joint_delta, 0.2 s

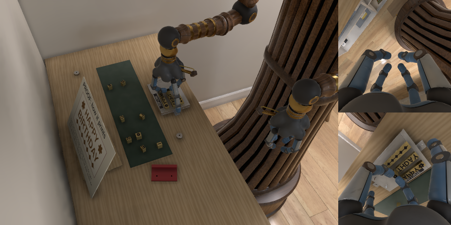R joints -29 -12 18 115 4 -103 17, 440 -190 861, 1 0 -100, 100 -7 1, 10, tips 0 -14 164, 116 0 177, 0 16 164, -120 0 175. L joints -5 -50 1 137 1 -87 94, 177 240 874, 0 0 -100, -1 -100 0, 34, tips 0 27 179, 27 0 179, 0 -27 178, -27 0 179. Torso joints 558. Base. Camera 826 639 1844, -27 -57 -78, -91 42 0

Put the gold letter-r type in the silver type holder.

R499500497496500504503490t500513489i500500500m500480484r503500501 L500500500500500500500501t500500500i500500500m500499500r500500499 B500500500
